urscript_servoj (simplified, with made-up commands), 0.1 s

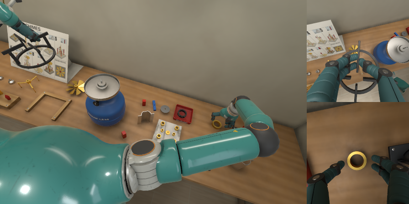R joints 85 103 -91 74 115 -51 93, 461 -656 767, 17 -6 -98, -32 -95 0, 64, tips 0 -41 146, 12 40 147, -12 41 147. L joints 114 91 -43 109 -73 95 -67, 492 257 1129, 41 -22 -89, -49 -87 -1, 0, tips 0 8 145, 12 -7 146, -12 -7 146. Torso joints 381. Camera -40 -218 1502, 62 -4 -79, 9 -99 11
right: servoj([1.4748, 1.8027, -1.5960, 1.2877, 2.0069, -0.8864, 1.6271])
right: rq_move(125)
right: set_thumb([0.000, -0.041, 0.146])
right: set_index([0.012, 0.040, 0.147])
right: set_middle([-0.012, 0.041, 0.147])
left: servoj([1.9915, 1.5879, -0.7580, 1.9091, -1.2797, 1.6518, -1.1646])
left: rq_move(255)
left: set_thumb([0.000, 0.008, 0.145])
left: set_index([0.012, -0.007, 0.146])
left: set_middle([-0.012, -0.007, 0.146])
set_torso([0.381])

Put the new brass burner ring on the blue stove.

right: servoj([1.5548, 1.7792, -1.7344, 1.2858, 2.0377, -0.8289, 1.6132])
right: rq_move(131)
right: set_thumb([0.000, -0.039, 0.145])
right: set_index([0.012, 0.037, 0.147])
right: set_middle([-0.012, 0.039, 0.147])
left: servoj([1.9957, 1.5849, -0.7580, 1.9049, -1.2781, 1.6595, -1.1643])
left: set_thumb([0.000, -0.025, 0.123])
left: set_index([0.012, 0.021, 0.129])
left: set_middle([-0.012, 0.025, 0.124])
